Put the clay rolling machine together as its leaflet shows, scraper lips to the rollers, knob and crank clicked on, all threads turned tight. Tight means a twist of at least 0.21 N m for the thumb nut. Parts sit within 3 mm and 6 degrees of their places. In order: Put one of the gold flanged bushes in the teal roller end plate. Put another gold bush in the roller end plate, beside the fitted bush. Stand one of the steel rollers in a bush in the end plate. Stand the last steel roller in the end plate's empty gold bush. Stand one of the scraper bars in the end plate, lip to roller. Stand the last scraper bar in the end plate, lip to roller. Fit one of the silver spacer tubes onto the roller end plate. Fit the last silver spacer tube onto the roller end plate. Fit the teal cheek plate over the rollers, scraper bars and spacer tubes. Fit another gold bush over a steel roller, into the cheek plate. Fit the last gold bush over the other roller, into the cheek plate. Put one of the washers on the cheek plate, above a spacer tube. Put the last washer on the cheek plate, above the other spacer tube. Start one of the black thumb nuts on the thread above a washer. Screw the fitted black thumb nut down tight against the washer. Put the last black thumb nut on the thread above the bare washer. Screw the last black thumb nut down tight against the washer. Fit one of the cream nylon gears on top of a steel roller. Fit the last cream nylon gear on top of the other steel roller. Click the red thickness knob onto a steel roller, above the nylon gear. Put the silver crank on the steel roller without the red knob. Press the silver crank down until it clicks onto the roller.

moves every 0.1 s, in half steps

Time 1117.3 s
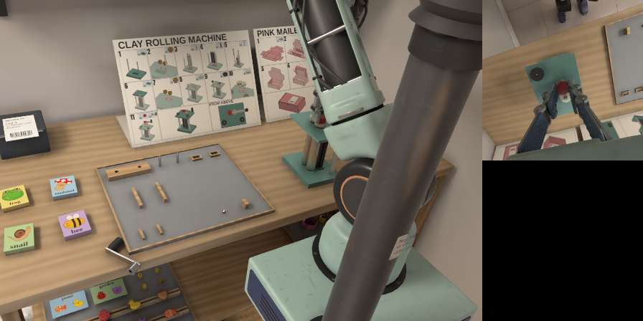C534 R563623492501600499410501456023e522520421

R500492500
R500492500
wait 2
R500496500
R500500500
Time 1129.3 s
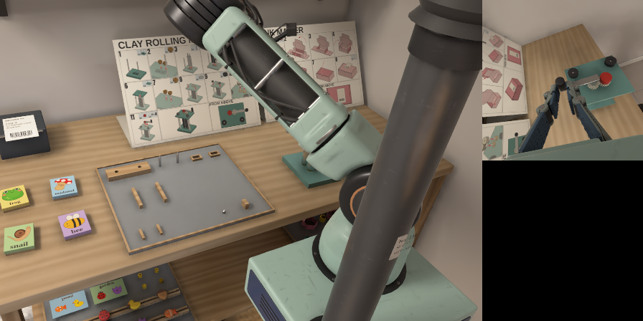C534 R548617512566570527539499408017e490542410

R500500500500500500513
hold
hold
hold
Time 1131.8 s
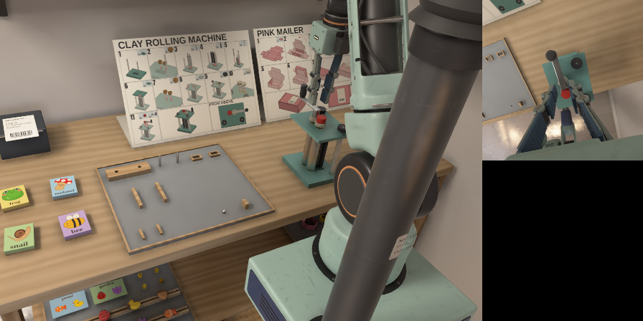C534 R560615498499600499590501543026e545510418

hold
hold
hold
hold
R500510500501498499500
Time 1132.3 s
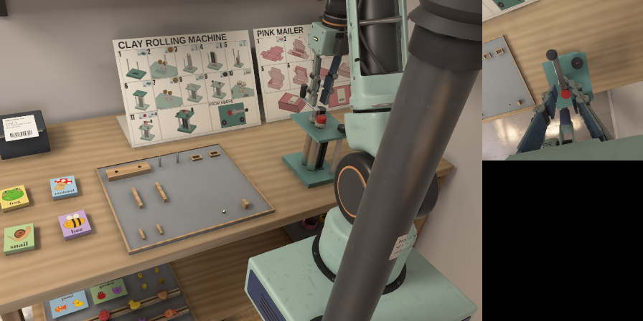C534 R560615498500600499590501543026e545511419

R499516501
R499516501
R500514503
R501512501
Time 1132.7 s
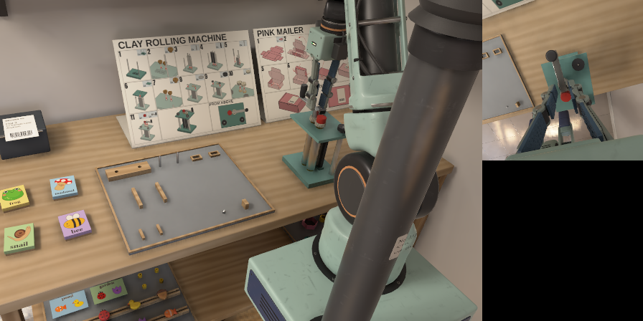C534 R560618499500600499590500544026e544512420

R500512500
hold
hold
hold
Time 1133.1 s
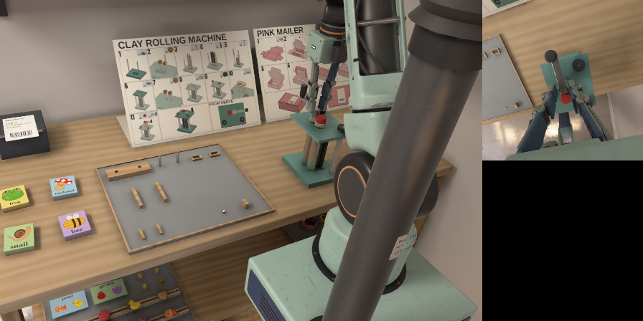C534 R560620499500600499590500544026e544512421

R500500500499500499474
hold
hold
hold
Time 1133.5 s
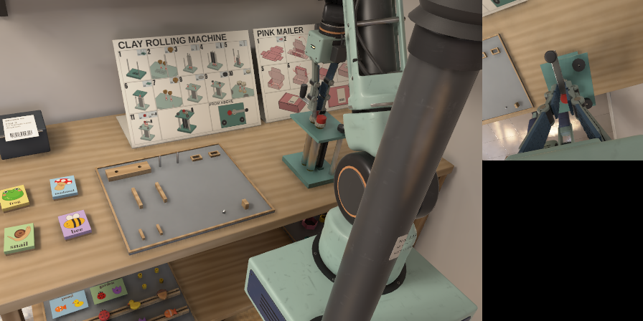C534 R560620499501600499590500544014e544512421

hold
hold
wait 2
R501504499
R501508499
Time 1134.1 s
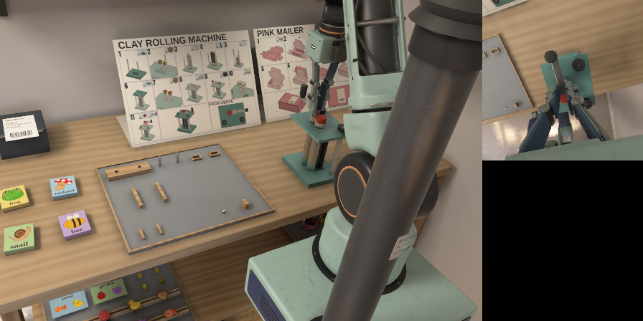C534 R560620499501600499590500544013e544512421

R501512499
R500518500
R500522500
R500526500
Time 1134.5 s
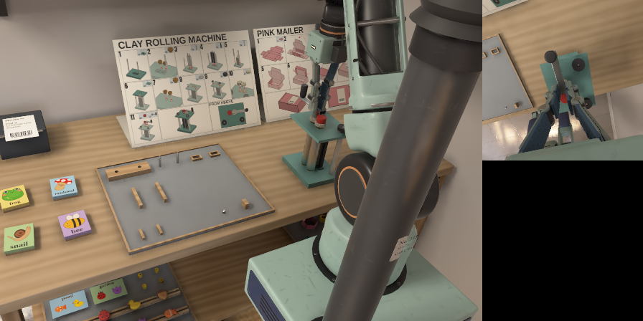C534 R560620499501600499590500544013e544512421

R499528499
hold
hold
R500518500
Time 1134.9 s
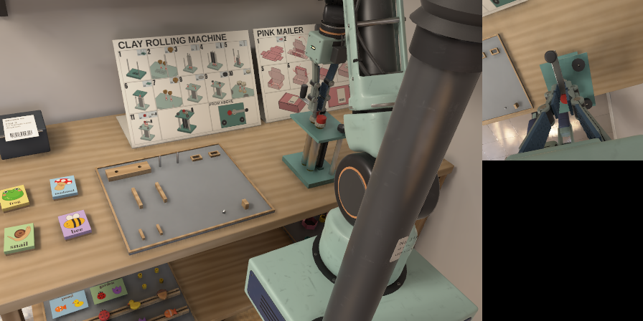C534 R560620499501600499590499544013e544512421

R501510499
R500504497
R499500499
R499498499
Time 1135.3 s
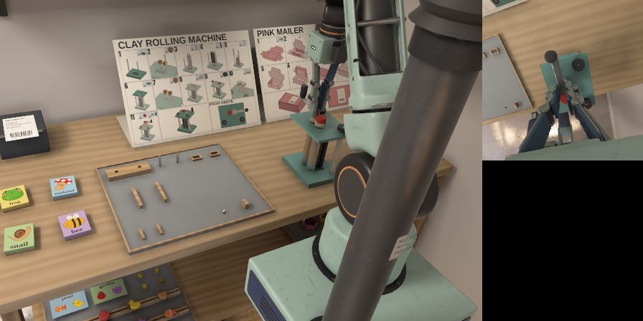C534 R560620498501600499590499544013e544512420

R500494500
R500492500
R500492500
hold
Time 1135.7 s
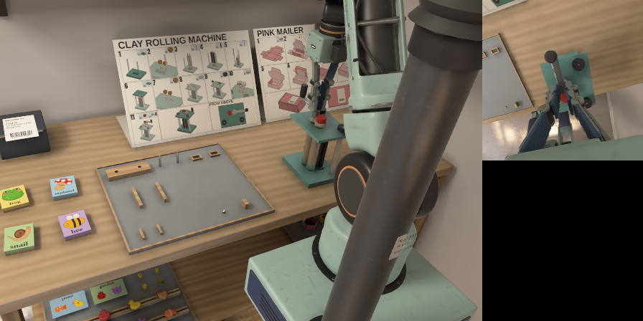C534 R560619498501600499590500544013e544512420

hold
R500496500
R500500500
R500502500
hold
R501502499
hold
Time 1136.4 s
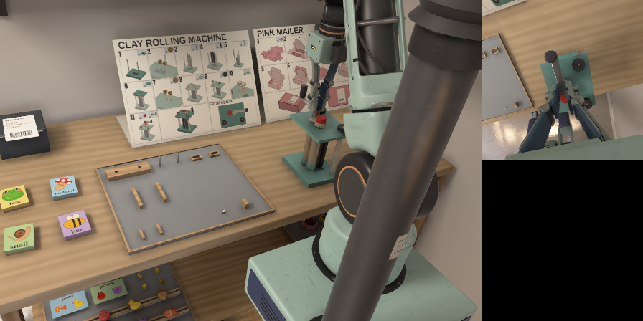C534 R560620498501600499590500544013e544512421

hold
R500500500
R500500500500500500513
hold
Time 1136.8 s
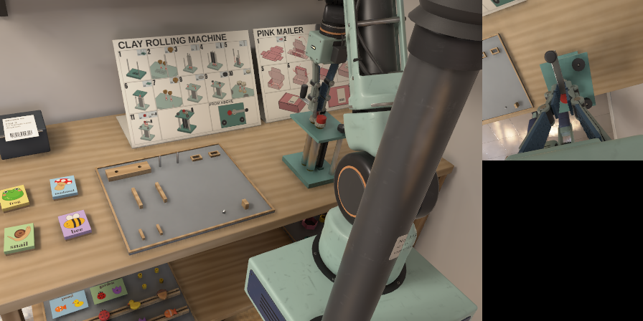C534 R560620498501600499590500544013e544512421

hold
hold
hold
hold
R500472500e495494491
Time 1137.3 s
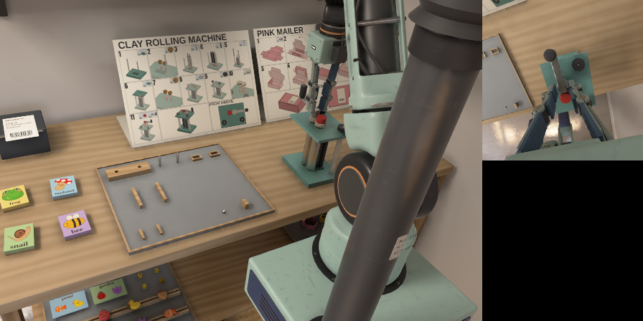C534 R560620498501600499590500544026e544512421

R499444499500500500540
R499420493500500500540
R502410487500500500540
R504410466500500500533
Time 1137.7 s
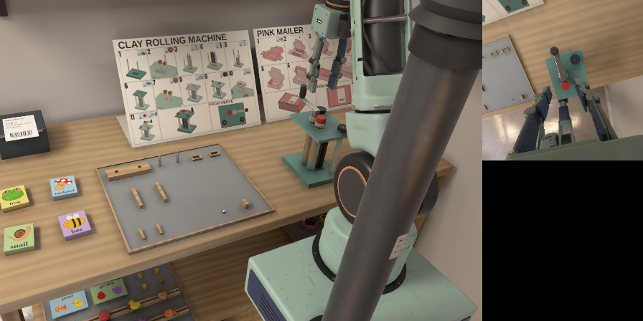C534 R560602496501600500590499544057e545508414

R503424448
R502450446
R503476459
R502494479
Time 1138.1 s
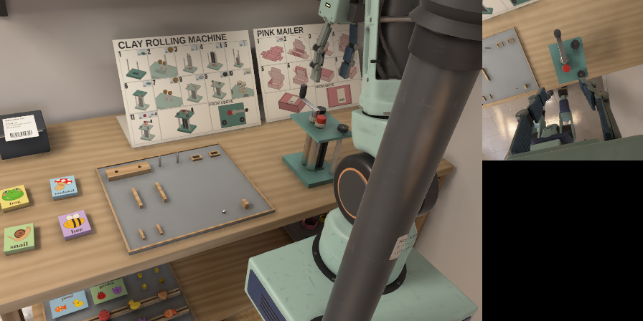C534 R561592487501600500590499544070e548502402

hold
hold
hold
hold
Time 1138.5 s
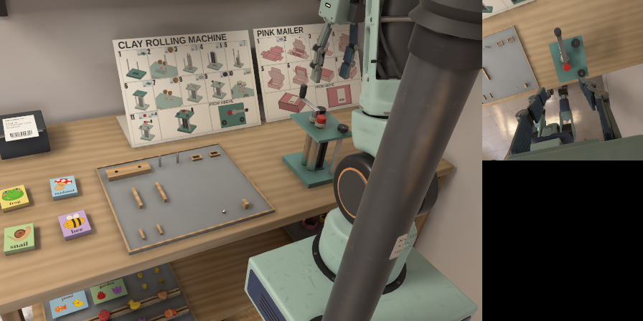C534 R561592486501600499590499544070e548501401

hold
hold
hold
hold
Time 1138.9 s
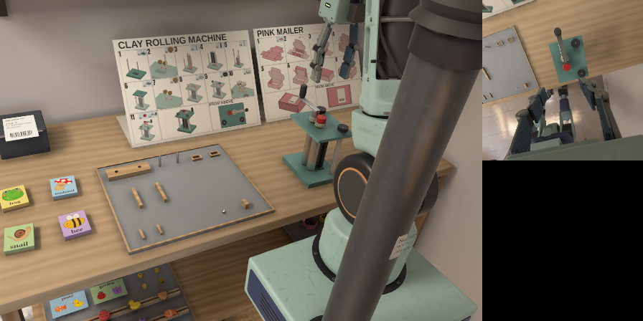C534 R561592486501600499590500544070e548501401

hold
hold
hold
hold
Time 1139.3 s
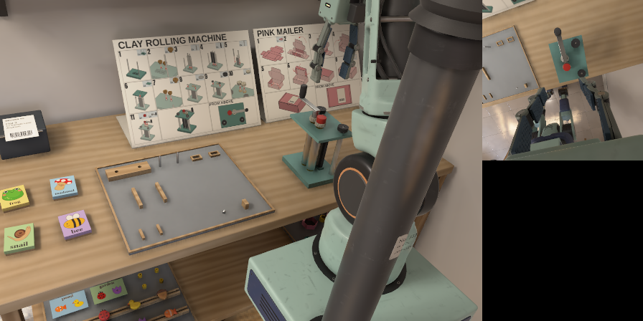C534 R561592486501600499590500544070e548502401

done
